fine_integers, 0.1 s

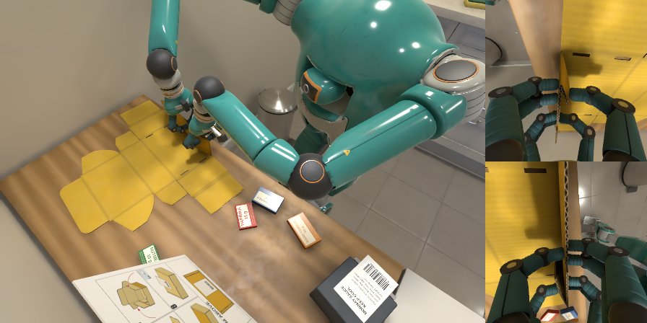R 448 -235 47, -14 5 -99, -98 -18 13, 0, tips 0 -10 128, 12 6 130, -12 5 130. L 450 -163 43, 9 -27 -96, 98 20 4, 12, tips 0 13 123, 12 -16 127, -12 -17 127. Base. Camera 645 347 655, -34 -49 -80, -83 56 1
44825,-23452,4714,23639,-19779,-2092,0,0,-966,12783,1151,595,12955,-1152,533,12950,44964,-16276,4294,18393,22326,-2196,1213,0,1254,12325,1152,-1628,12708,-1151,-1709,12724,0,0,0

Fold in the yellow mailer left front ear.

44322,-23578,3938,23602,-19600,-2171,0,0,574,11812,1151,-759,12203,-1152,-729,12193,44967,-16277,4394,18337,22341,-2190,0,0,754,12425,1151,-528,12408,-1152,-609,12424,15,-12,-1
